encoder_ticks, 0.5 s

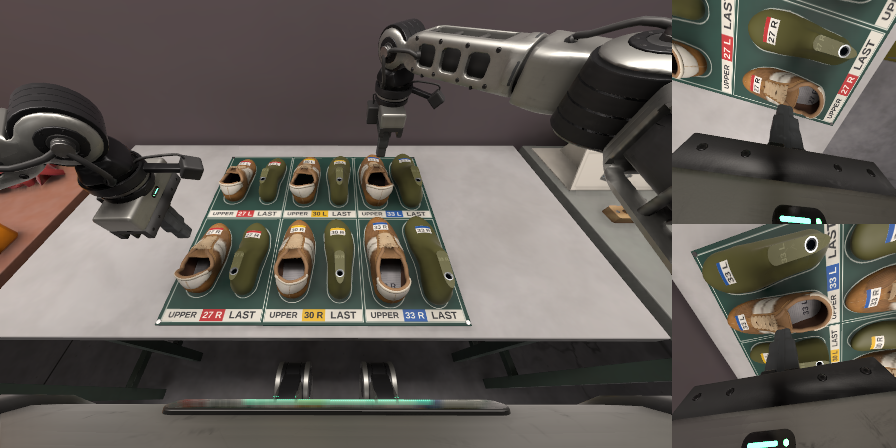R joints 94 14 -100 54 -83 83 -50, 585 -108 123, 4 0 -100, -100 1 -4, 0. L joints 76 74 -76 130 -98 90 -32, 347 276 121, 10 1 -100, -99 -4 -10, 0. Torso joints 362. Base. Head 0 53. Camera 114 0 447, 61 0 -79, 0 -100 0
3116,2210,915,2668,1099,2996,1485,0,2914,2885,1180,3530,937,3073,1685,0,362,0,0,2048,2049,2647

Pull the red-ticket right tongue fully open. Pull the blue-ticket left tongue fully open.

3118,2213,915,2675,1099,2996,1488,0,2914,2887,1181,3533,937,3073,1686,0,362,-36,0,2047,2049,2647
